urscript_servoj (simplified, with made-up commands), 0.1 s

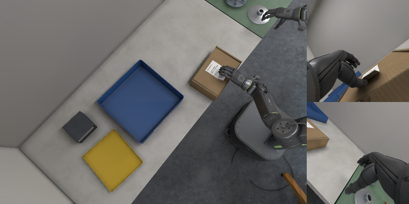R joints 43 50 -73 109 10 -49 68, 530 -149 1002, 23 11 -97, 95 19 24, 75, tips 13 -5 105, 18 83 105, 3 83 105, -11 83 102, -24 83 88. L joints 35 40 -87 85 -58 -67 127, 558 212 947, 78 8 -62, -62 -7 -78, 45, tips 13 -9 105, 17 -66 105, 4 -66 105, -10 -66 102, -23 -68 91. Torso joints 908. Base. Camera 560 801 1986, 16 -21 -96, -77 -64 1
right: servoj([0.7433, 0.8649, -1.2671, 1.9051, 0.1763, -0.8483, 1.1941])
right: rq_move(17)
right: set_thumb([0.013, -0.005, 0.105])
right: set_index([0.018, 0.083, 0.105])
right: set_middle([0.003, 0.083, 0.105])
right: set_ring([-0.011, 0.083, 0.102])
right: set_little([-0.024, 0.083, 0.088])
left: servoj([0.6127, 0.7047, -1.5265, 1.4786, -1.0167, -1.1769, 2.2191])
left: rq_move(114)
left: set_thumb([0.013, -0.009, 0.105])
left: set_index([0.017, -0.066, 0.105])
left: set_middle([0.004, -0.066, 0.105])
left: set_ring([-0.010, -0.066, 0.102])
left: set_little([-0.023, -0.068, 0.091])
set_torso([0.908])
set_base([0.000, 0.000, 0.0000])

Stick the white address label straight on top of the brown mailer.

right: servoj([0.7426, 0.8655, -1.2667, 1.9060, 0.1748, -0.8477, 1.1951])
right: rq_move(19)
right: set_index([0.017, 0.083, 0.105])
left: servoj([0.6127, 0.7039, -1.5266, 1.4775, -1.0182, -1.1778, 2.2197])
